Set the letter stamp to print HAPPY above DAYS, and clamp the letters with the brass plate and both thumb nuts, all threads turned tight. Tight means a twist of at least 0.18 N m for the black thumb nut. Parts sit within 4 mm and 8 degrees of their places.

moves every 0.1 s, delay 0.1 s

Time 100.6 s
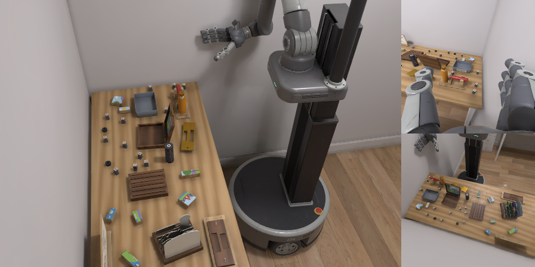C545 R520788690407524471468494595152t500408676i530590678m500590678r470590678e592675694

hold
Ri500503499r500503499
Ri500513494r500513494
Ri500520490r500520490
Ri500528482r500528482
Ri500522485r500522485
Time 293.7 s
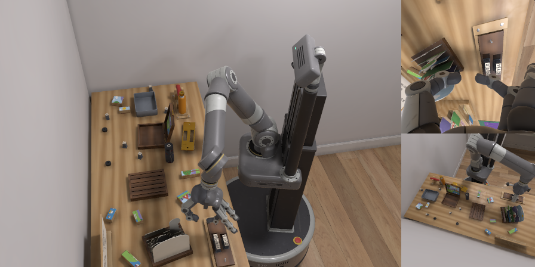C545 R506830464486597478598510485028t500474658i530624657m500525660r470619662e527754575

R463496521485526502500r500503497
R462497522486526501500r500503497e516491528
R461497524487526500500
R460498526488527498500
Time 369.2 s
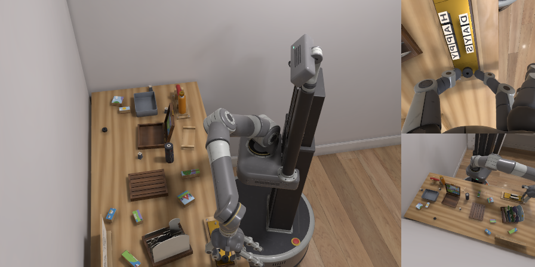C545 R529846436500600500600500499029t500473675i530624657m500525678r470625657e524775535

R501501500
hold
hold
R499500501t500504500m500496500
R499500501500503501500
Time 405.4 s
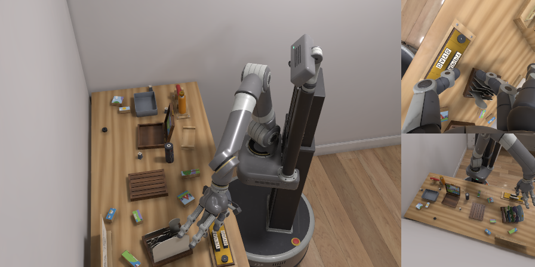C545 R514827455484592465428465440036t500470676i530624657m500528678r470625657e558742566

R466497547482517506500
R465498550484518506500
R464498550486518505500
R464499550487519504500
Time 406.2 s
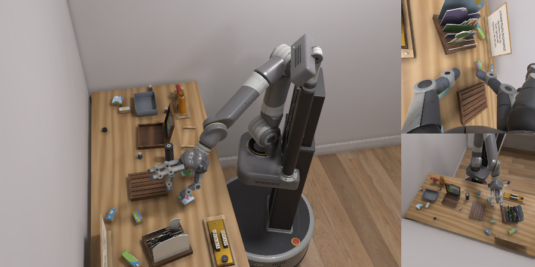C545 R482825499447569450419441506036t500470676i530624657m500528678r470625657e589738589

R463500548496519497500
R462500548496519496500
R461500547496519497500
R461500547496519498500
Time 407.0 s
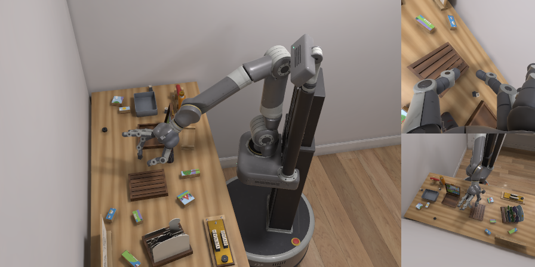C545 R447825541432569475432455558036t500470676i530624657m500528678r470625657e582738585

R461501548497517493500
R461501549497516492500
R462501550497515490500
R463501550497515489500
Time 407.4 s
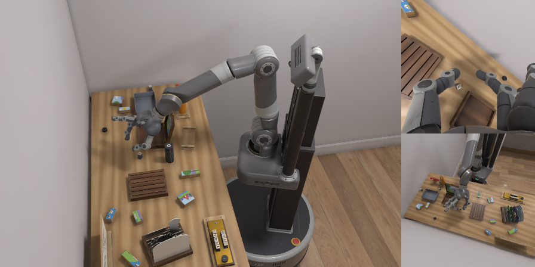C545 R430825563437576487444466575036t500470676i530624657m500528678r470625657e568738586

R463502550497515488500
R464503551496514487500
R465505552495514486500
R467507551495513485500
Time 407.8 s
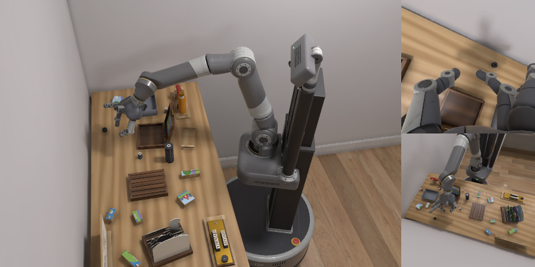C545 R415827586451587494457482588036t500470676i530624657m500528678r470625657e547743591

R470510546495511486500
R473514543495509487500
R476523535496507489500
R477533526497505493500
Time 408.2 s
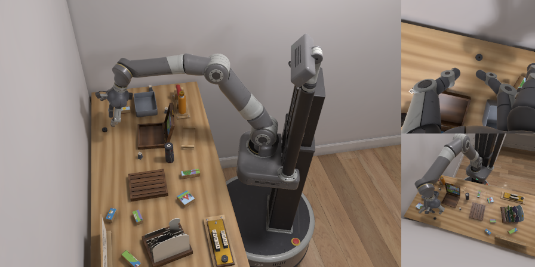C545 R402833607471595494469497595036t500470676i530625657m500528678r470625657e523756599

R476530513499503497500
R475520505
R481511501
R489505501
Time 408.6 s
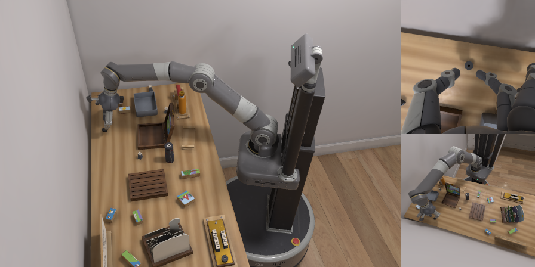C545 R392844612476597493473500596036t500470676i530624657m500528678r470625657e507771603

R495500500
hold
hold
hold
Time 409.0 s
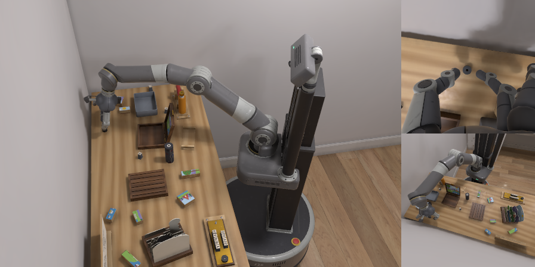C545 R390845612475597493473500596036t500470676i530624657m500528678r470625657e505774603

R501507499t500501500
R501515499m500499500
R500517500
R500516500500499500500
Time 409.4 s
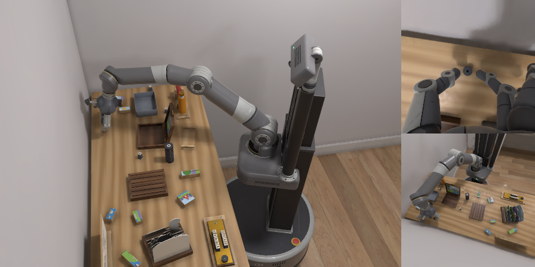C545 R390849612475597493473500596035t500470676i530624657m500528678r470625657e505774603

R500512500
R500508500
R501504500
hold
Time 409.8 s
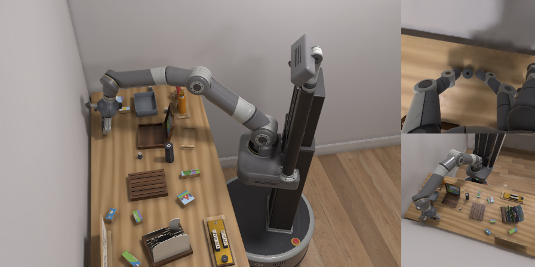C545 R390853612475597493472500596034t500471676i530624657m500527678r470625657e504775603

R500502501t500499500
R500502501500500500500
Rt500504500m500497500
Rm500496500
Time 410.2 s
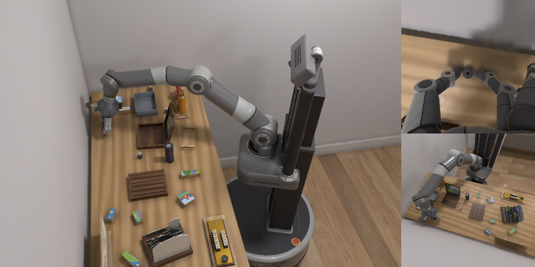C545 R390853612475596492472501596033t500471676i530624657m500527678r470625657e504775603

Rm500496500
Rt500505500m500496500
Rt500505500m500496500
Rt500505500m500496500
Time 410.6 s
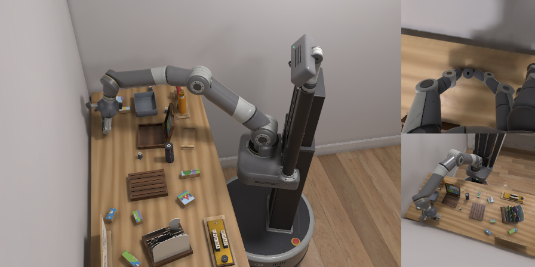C545 R390853611475596492472501596026t500474676i530624657m500523678r470625657e504775603

Rt500505500m500496500
Rt500502499i500499501m500498499r500499501
Rt500505498i500495505m500493497r500494505
Ri500493506r500493506
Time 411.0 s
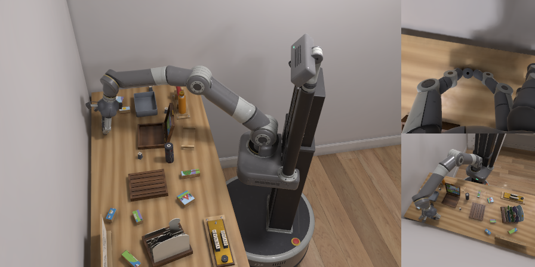C545 R390853611475596492472501596023t500475676i530624657m500521678r470625657e504775603

Rt500506498i500493506m500493498r500493506
R500500502i500492506r500492506
R500498500501500501500i500492506m500494499r500492506
R503497493502499505500t500505499i500492506m500495499r500492506
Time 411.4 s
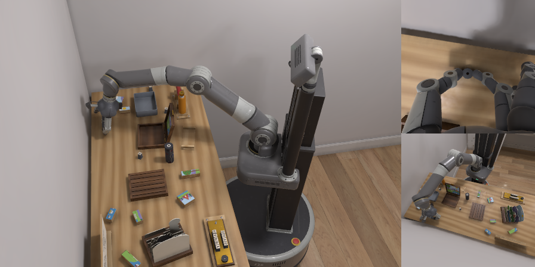C545 R390853612475596492472500596021t500476676i530616664m500520677r470615664e504775603

R507496484504498510500t500503499i500494504m500497499r500492505
R512494476505496513500i500498501m500496499r500496502
R515494469506494515500i500501499r500499500
R519494463506492516500t500504499i500499500m500494498r500501499
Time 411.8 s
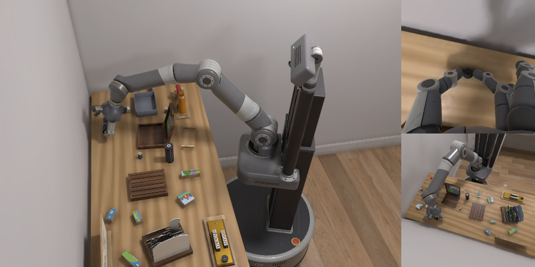C545 R393852604460592496468490594022t500476676i530609669m500521678r470607670e514764600

R524492454506489516500t500503499i500499500m500495498
R528490448507487514500i500498501
R531490446506487511500t500504499i500498501m500494498r500499501
R532490447505487508500t500505499i500497502m500493498r500497502
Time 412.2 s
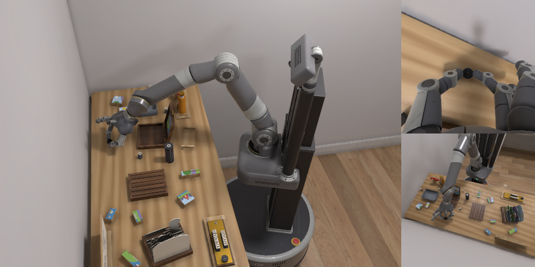C545 R404848583441581496457472586021t500476676i530608669m500521678r470608669e531750592

R532490448505486506500i500495503r500495503
R533489449504486504500i500495503r500494503
R534489450504485503500i500495503
R536489452504485502500r500497502
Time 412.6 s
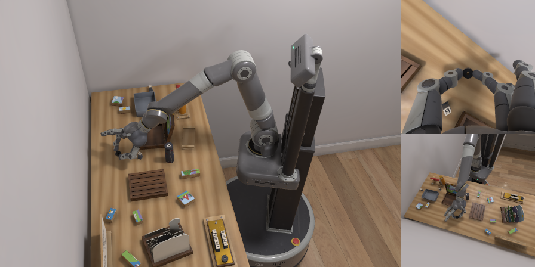C545 R418843560435575489443462573021t500476676i530603672m500520677r470603672e546743586

R537489453503485502500
R538488453503485502500
R539487455504485502500
R540487455504484502500
